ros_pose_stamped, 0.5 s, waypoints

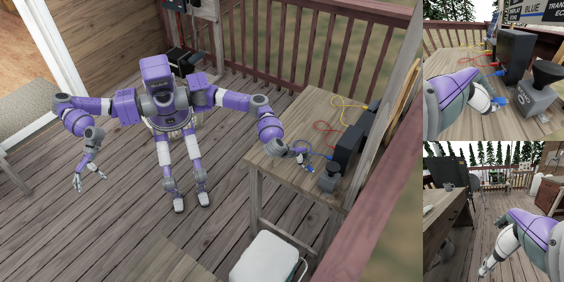R 481 -381 155, 54 19 -82, 34 -94 0, 96, tips 15 -12 123, 21 106 124, 4 106 125, -13 107 122. L 586 587 60, 45 36 -82, 62 -78 0, 5, tips 14 -32 125, 18 -59 127, 6 -45 62, -11 -43 56. Base. Camera 1440 62 1256, -69 8 -72, 21 97 -10
right_pose: {position: {x: 0.4809, y: -0.3809, z: 0.1546}, orientation: {x: -0.939, y: -0.166, z: -0.297, w: 0.051}}
right_gripper: {position: 0.0960}
right_thumb: {thumb_x: 0.0150, thumb_y: -0.0121, thumb_z: 0.1230}
right_index: {index_x: 0.0211, index_y: 0.1057, index_z: 0.1242}
right_middle: {middle_x: 0.0040, middle_y: 0.1063, middle_z: 0.1253}
right_ring: {ring_x: -0.0125, ring_y: 0.1067, ring_z: 0.1216}
left_pose: {position: {x: 0.5858, y: 0.5870, z: 0.0601}, orientation: {x: -0.900, y: -0.314, z: -0.284, w: 0.101}}
left_gripper: {position: 0.0047}
left_thumb: {thumb_x: 0.0143, thumb_y: -0.0325, thumb_z: 0.1249}
left_index: {index_x: 0.0175, index_y: -0.0595, index_z: 0.1266}
left_middle: {middle_x: 0.0059, middle_y: -0.0449, middle_z: 0.0622}
left_ring: {ring_x: -0.0108, ring_y: -0.0431, ring_z: 0.0557}
base: {forward: 0.0000, left: 0.0000, turn_left: 0.000}

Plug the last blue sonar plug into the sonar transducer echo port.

right_pose: {position: {x: 0.4809, y: -0.3809, z: 0.1545}, orientation: {x: -0.939, y: -0.166, z: -0.297, w: 0.051}}
right_thumb: {thumb_x: 0.0149, thumb_y: -0.0120, thumb_z: 0.1231}
right_index: {index_x: 0.0211, index_y: 0.1056, index_z: 0.1243}
right_ring: {ring_x: -0.0126, ring_y: 0.1067, ring_z: 0.1216}
left_pose: {position: {x: 0.6112, y: 0.5984, z: 0.0517}, orientation: {x: -0.879, y: -0.371, z: -0.276, w: 0.120}}
left_gripper: {position: 0.0000}
left_thumb: {thumb_x: 0.0178, thumb_y: -0.0565, thumb_z: 0.1164}
left_index: {index_x: 0.0201, index_y: -0.0355, index_z: 0.1166}
left_middle: {middle_x: 0.0059, middle_y: -0.0449, middle_z: 0.0621}
left_ring: {ring_x: -0.0108, ring_y: -0.0431, ring_z: 0.0559}
base: {forward: 0.0000, left: 0.0001, turn_left: 0.000}
